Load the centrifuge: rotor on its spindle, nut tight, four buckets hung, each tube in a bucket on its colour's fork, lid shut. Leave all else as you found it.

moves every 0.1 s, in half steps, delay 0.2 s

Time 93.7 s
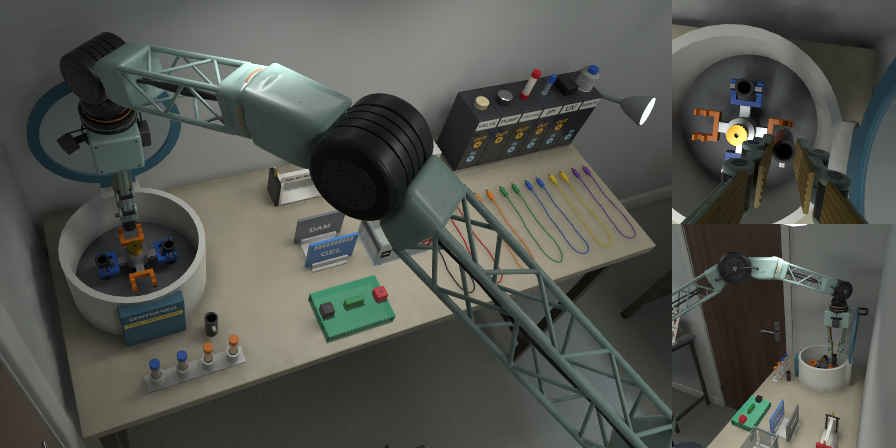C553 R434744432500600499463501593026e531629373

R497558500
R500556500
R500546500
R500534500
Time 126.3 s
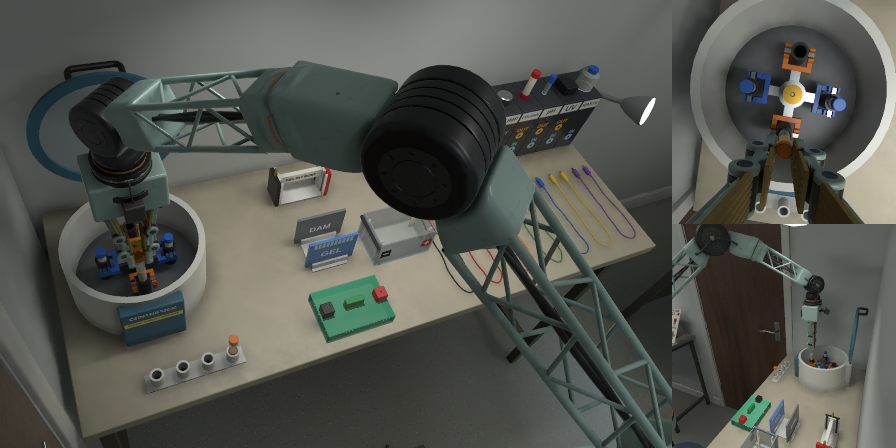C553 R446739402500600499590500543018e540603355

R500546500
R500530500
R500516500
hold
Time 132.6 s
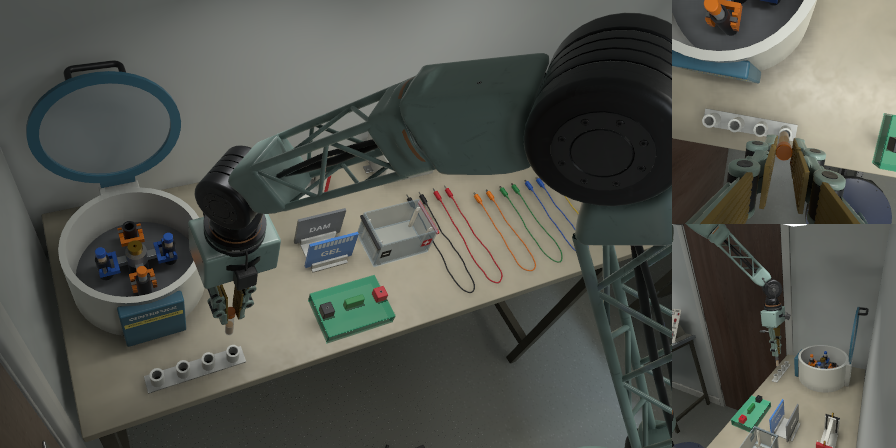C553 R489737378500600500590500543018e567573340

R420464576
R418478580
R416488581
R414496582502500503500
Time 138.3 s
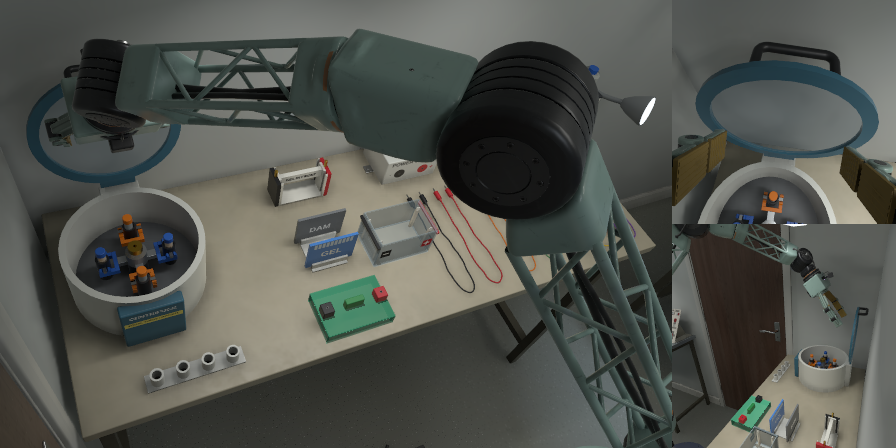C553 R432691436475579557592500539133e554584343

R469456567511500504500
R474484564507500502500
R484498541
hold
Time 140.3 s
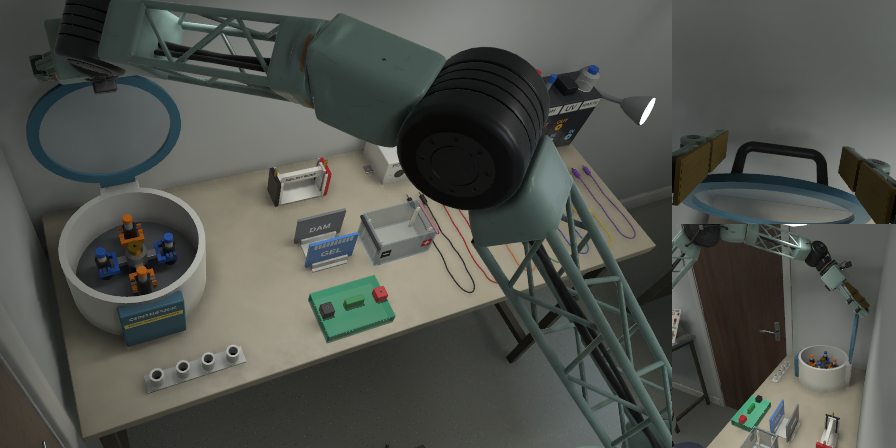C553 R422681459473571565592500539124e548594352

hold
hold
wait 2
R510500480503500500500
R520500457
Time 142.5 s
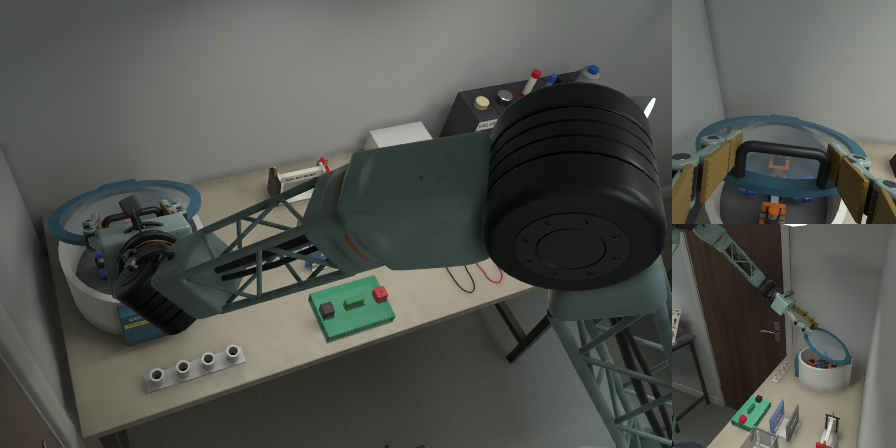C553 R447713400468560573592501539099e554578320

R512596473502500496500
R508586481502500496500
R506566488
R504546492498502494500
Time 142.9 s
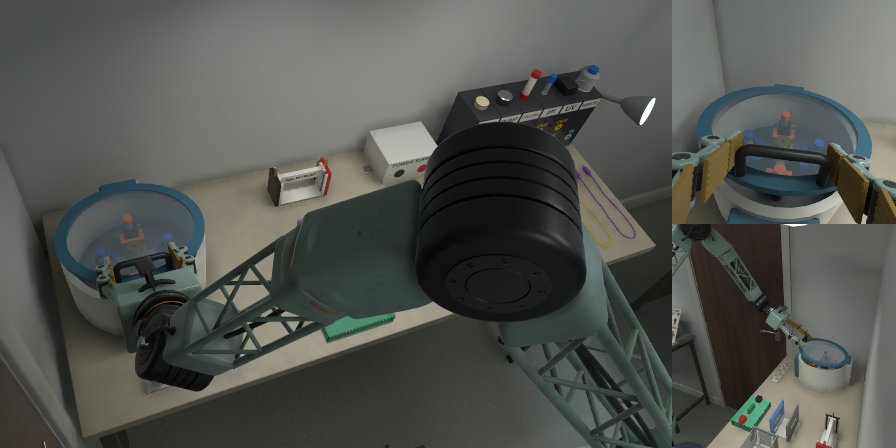C553 R450734392467557575592502539099e543587317

R502522496
hold
hold
R502504496498502497520
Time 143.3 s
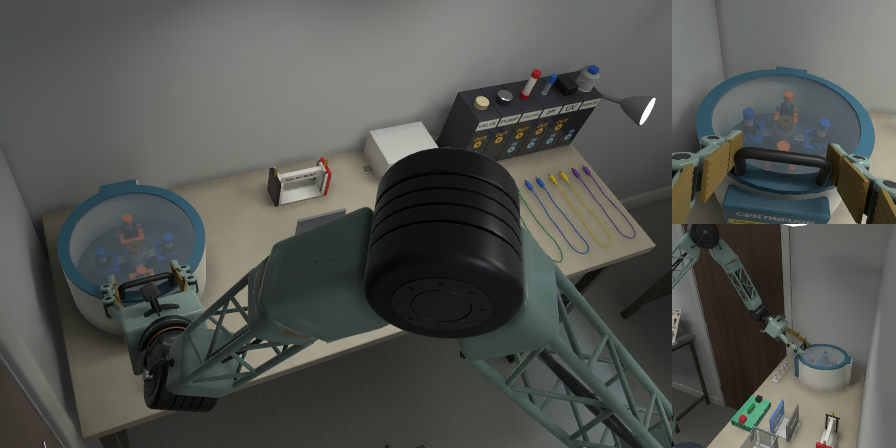C553 R451744391467555576592501539099e536594317

hold
hold
R502502499
hold
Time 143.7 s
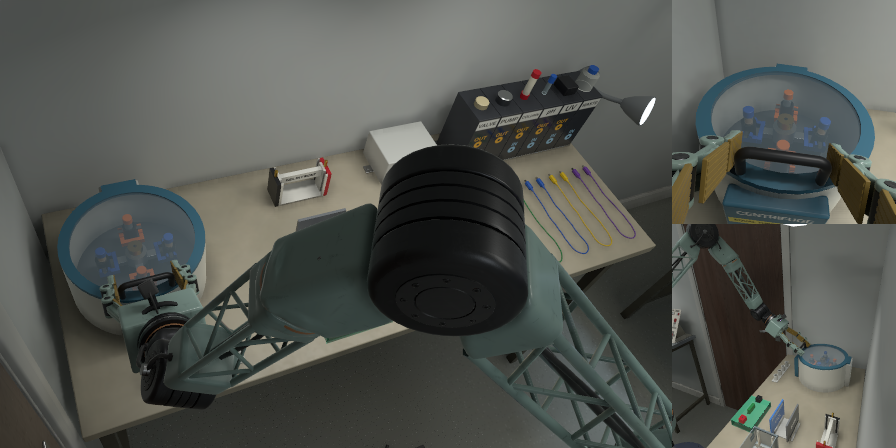C553 R451744391468557575592500539107e537593317

hold
R502492493500500500530
R510478477
R518462455
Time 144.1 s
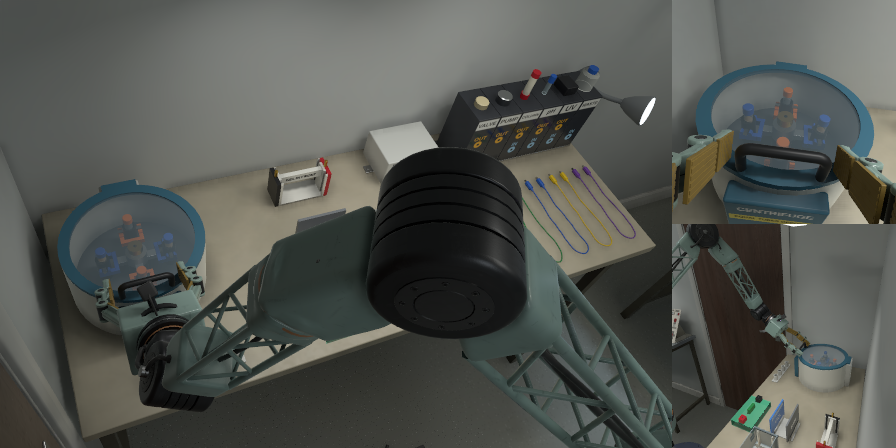C553 R451744390468558575592500539120e536594317

R524450440
R527446433
R529444434
R526450439
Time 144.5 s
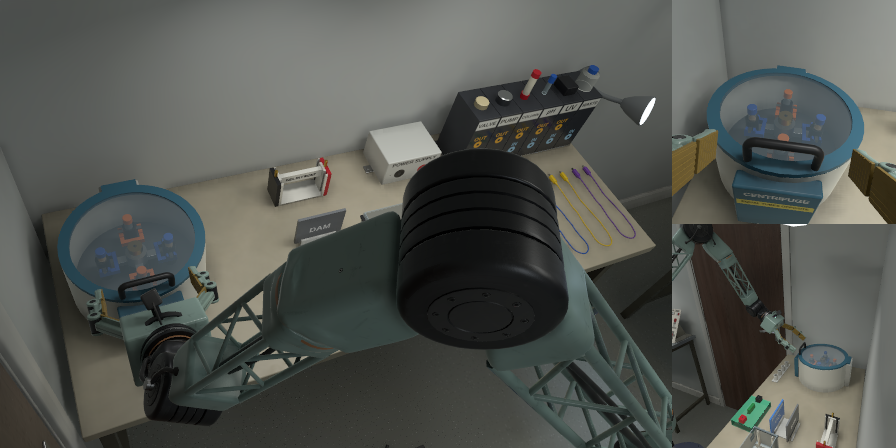C553 R454737382468557575592501539150e542587311

R520462451
R512476470
R506490488
hold
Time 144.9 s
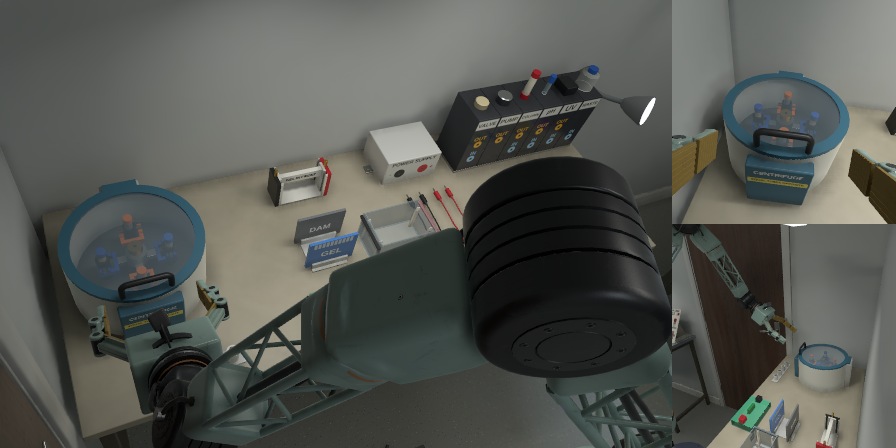C553 R460727370467557575592501539150e550579303

hold
hold
hold
hold
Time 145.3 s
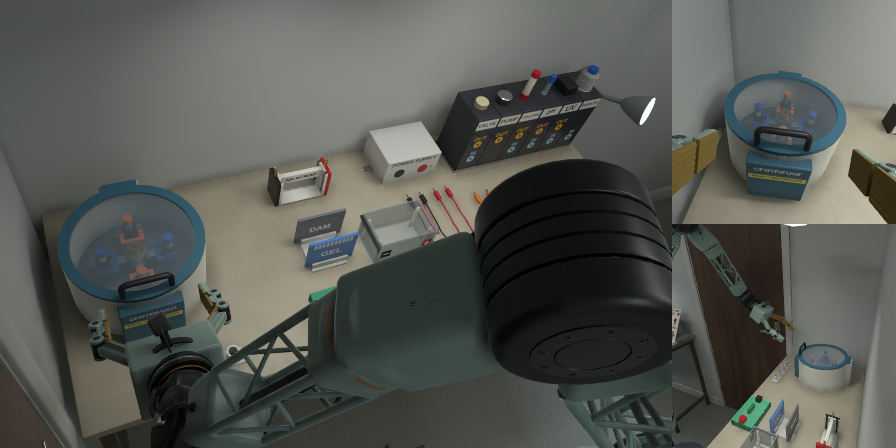C553 R460726368468558575592500539150e552578302

hold
hold
hold
hold
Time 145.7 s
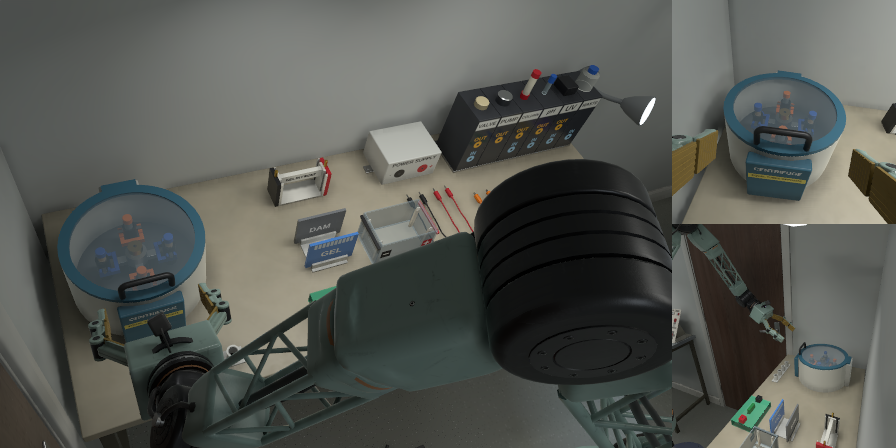C553 R461726368468558575592500539150e552578302

hold
hold
hold
hold
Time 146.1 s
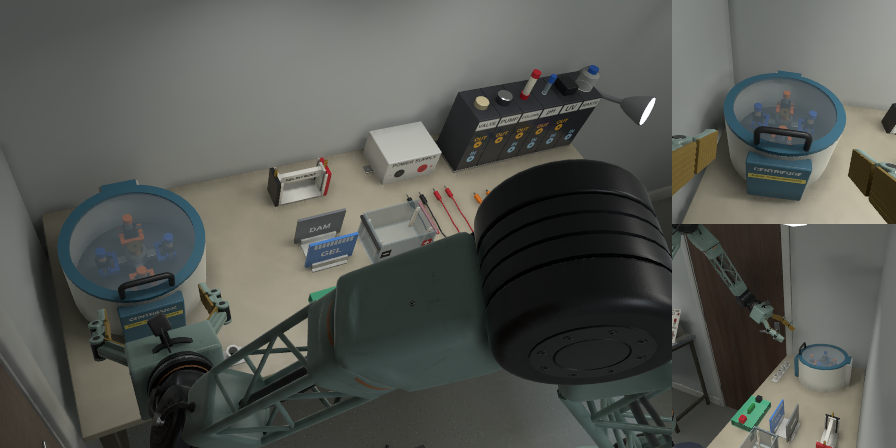C553 R461726368468558575592500539150e552578302

done
